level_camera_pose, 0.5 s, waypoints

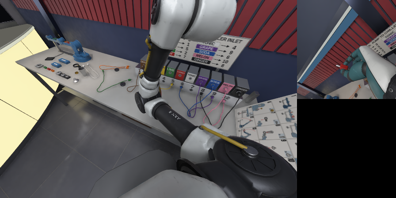R 42 23 445, -70 0 71, 71 -6 70, 3, tips 16 34 124, 17 59 125, 7 46 62, -10 43 55, -22 42 50. Base. Head -25 48. Camera 600, 1 76 64, 100 -1 0
R511506361430500571571494570003t500500500i500500500m500500500r500500500l500500500 B500500500 E500500

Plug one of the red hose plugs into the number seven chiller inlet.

R511514362432507573573502568000t501514496i502486495r499501500l501500500
